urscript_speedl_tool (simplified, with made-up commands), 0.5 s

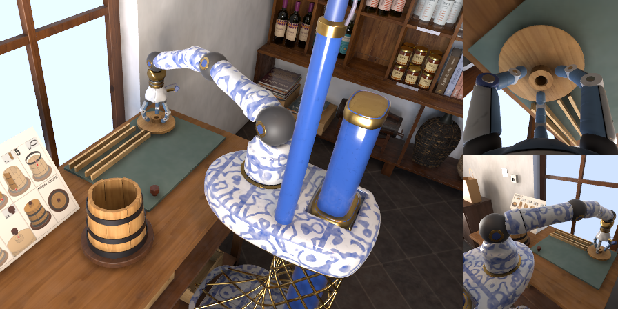R -212 994 1511, -1 100 2, 2 2 -100, 54, tips 0 -35 147, 30 17 147, -31 18 147. Base. Camera 1049, 6 61 79, 99 -10 0

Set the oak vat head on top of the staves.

speedl(in_tool([0.000, 0.000, 0.007, 0.00, 0.00, 0.00]), a=5)
rq_move(188)
set_thumb([0.000, 0.015, 0.000])
set_index([-0.012, -0.007, 0.000])
set_middle([0.011, -0.004, 0.000])
set_base([0.000, 0.000, 0.000])
